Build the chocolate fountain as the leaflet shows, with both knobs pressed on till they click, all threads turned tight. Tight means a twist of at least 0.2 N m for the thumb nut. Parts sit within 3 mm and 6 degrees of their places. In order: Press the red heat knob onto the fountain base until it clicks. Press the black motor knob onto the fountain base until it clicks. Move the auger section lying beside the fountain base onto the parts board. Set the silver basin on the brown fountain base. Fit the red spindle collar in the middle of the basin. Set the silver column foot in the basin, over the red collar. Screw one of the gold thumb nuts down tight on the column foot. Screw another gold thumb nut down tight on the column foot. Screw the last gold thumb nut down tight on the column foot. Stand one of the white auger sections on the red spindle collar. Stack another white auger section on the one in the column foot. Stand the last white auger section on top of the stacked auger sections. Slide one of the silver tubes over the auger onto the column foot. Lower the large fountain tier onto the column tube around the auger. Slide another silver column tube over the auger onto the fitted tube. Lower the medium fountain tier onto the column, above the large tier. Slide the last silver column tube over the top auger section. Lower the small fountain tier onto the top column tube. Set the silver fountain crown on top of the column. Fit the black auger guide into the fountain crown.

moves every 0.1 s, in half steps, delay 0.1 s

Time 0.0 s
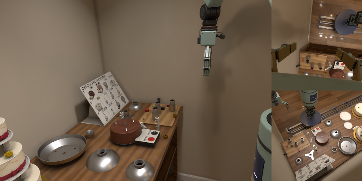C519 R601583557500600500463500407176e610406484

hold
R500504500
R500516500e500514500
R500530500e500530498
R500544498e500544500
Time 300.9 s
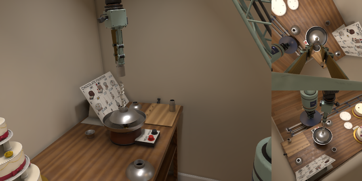C519 R473548519501600501461500592035e560431446

R496524499
R500516500
R502510500
R500506500
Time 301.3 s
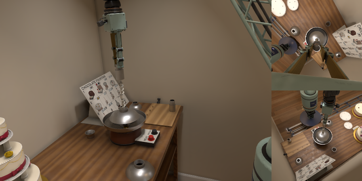C519 R472552519500600500461500592035e558432447

R500502500
hold
hold
R500514500
R500530500
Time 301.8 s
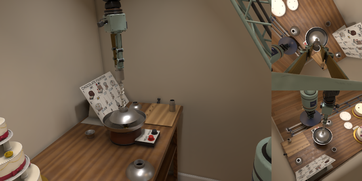C519 R472553519500600500461500592035e558432447

R500552500
R500564500
R500576500
R500578500
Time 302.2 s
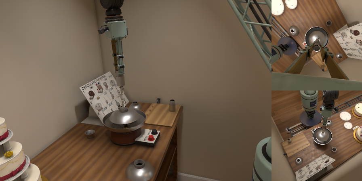C519 R472565519501600500461500592035e555435450

R502578500
R502576500
R500574502
R500568500
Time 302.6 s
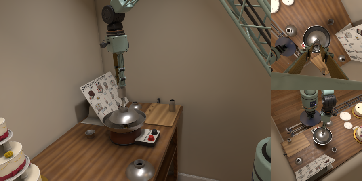C519 R472580519501600500461500592035e551438453

R500552500
R500538500502500500500
R500524500
R500518500
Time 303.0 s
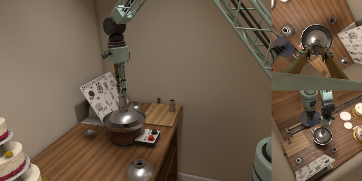C519 R472592519501600500461500592035e547442456

R502516500
R500516500
R500510500
hold
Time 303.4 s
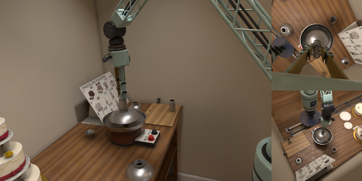C519 R472596519501600501461500592035e546443457

hold
R500500500500500500511
hold
hold
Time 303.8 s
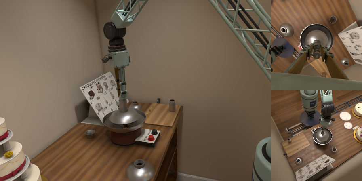C519 R472596519501600501461500592036e546443457

hold
R500492500
R500474500
R500448500
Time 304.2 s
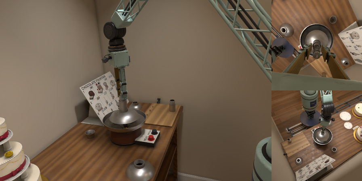C519 R472595519501600501461500592046e547442456

R500424500
R499408496
R502402489
R503414477
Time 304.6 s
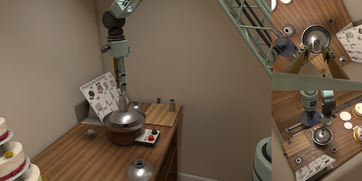C519 R472579518500600501461499592046e553436451

R508436462
R515470442
R519500423
R521526412498500498519
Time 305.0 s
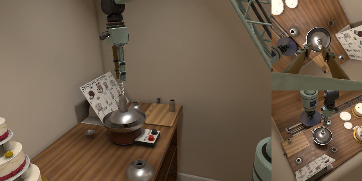C519 R475568509500600501461499592046e559430442

R522546408
R524562409
R523568412
R521572416
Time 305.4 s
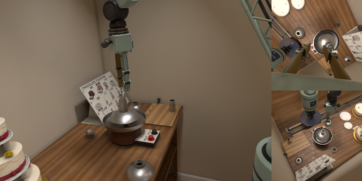C519 R479576492501600502461499592065e560428436

R520576418
R521580422
R519582425
R520584427
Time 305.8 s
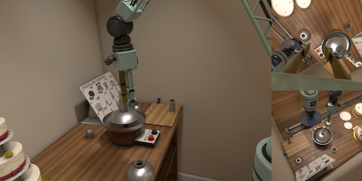C519 R484595473501600502461499592065e556428430

R518586427498498502500
R518588431
R517588433
R514586440
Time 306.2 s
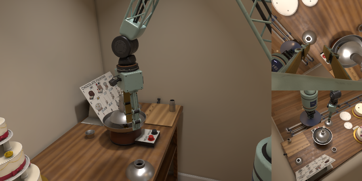C519 R487611460500600502460498592065e550431429

R514580448
R512570459496500501500
R510560469
R506548480
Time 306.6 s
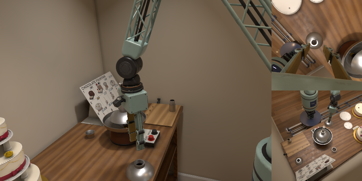C519 R490628449500600502460499592065e538437428

R504540489
R501530496
R500522500
R500514500
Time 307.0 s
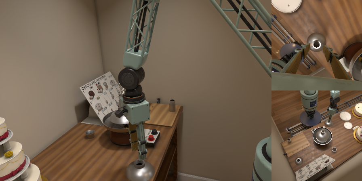C519 R491637446500600501460500592065e530443430

R500510500
hold
hold
hold
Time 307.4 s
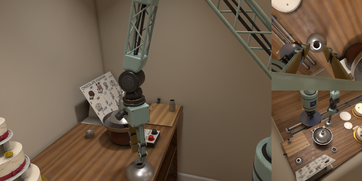C519 R491639446500600500460500592065e529444431

hold
R500514500
R500528500
R500538500
R502538500
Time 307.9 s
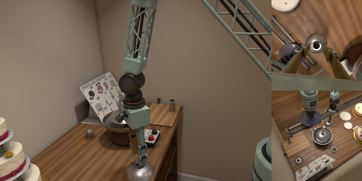C519 R491643446500600500460500592065e527446431

R500532502
R500522502
R502510500
hold
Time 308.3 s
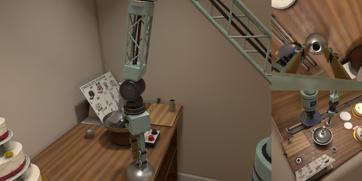C519 R491649446500600500460500592065e521451434

hold
R500500500500500500472
hold
hold
hold
